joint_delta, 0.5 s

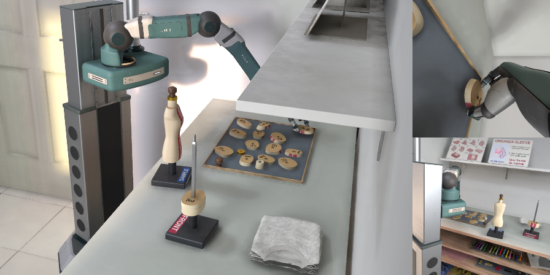R joints -48 76 67 -16 -55, 576 546 33, 65 -1 -76, 2 100 1, 36, tips 15 10 125, 15 79 125, 6 44 69. Torso joints 730. Base. Camera 1542 -1178 861, -60 68 -42, 74 67 3

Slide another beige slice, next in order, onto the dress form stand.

R499485512504500485t500504500i500495500m500500500 B500500500
